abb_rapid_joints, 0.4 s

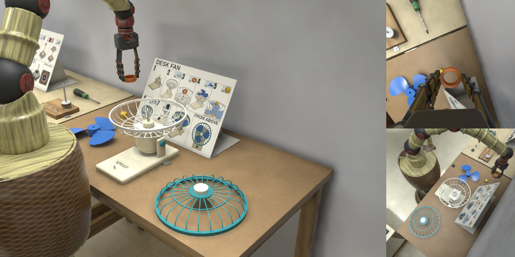R joints -38 36 20 69 0 53 -47, 592 439 182, 1 1 -100, 100 -10 1, 56. Torso joints 248. Camera -146 -1129 779, 50 74 -45, 82 -57 0
MoveAbsJ [-37.9,35.7,20.4,69.4,0.3,53.1,-46.8], vmax, fine, tool0;
g_MoveTo 55.9;
Set_torso [248.4];

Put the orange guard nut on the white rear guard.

MoveAbsJ [-33.4,23.2,23.2,81.0,0.2,52.1,-70.1], vmax, fine, tool0;
g_MoveTo 45.1;
